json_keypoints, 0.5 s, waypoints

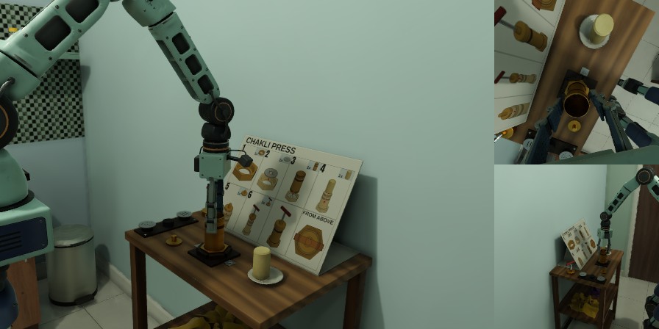R 510 -56 99, 1 0 -100, -81 -59 -1, 62. Base. Camera -136 -780 501, 70 67 -25, 70 -72 4
{"arm": {"points": [508.8, -56.7, 219.4, 543.1, -32.4, 99.8, 476.7, -80.5, 99.1]}, "base": [0.0, 0.0, 0.000]}

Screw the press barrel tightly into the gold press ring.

{"arm": {"points": [508.6, -56.6, 219.3, 533.0, -39.4, 99.6, 486.4, -73.3, 99.1]}}
